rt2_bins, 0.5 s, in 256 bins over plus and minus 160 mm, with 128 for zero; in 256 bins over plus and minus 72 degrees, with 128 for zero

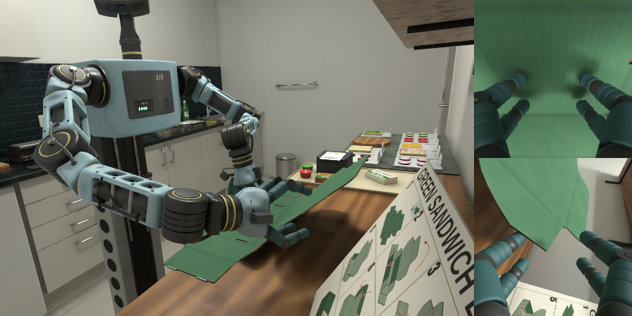R 678 -187 1006, 51 83 -22, 0 26 97, 60, tips 19 -38 131, 19 38 131, -19 38 131, -19 -38 131. L 472 20 883, 25 0 -97, 0 100 0, 60, tips 19 38 131, 19 -38 131, -19 -38 131, -19 38 131. Base. Camera 860 -671 1247, -52 81 -25, 85 53 -6

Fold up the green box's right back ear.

0 129 124 127 128 128 128 118 128 128 128 128 128 128 128 128 128 128 128 128 128 128 128 128 128 128 117 128 128 128 128 128 128 128 128 128 128 128 128 128 128 128
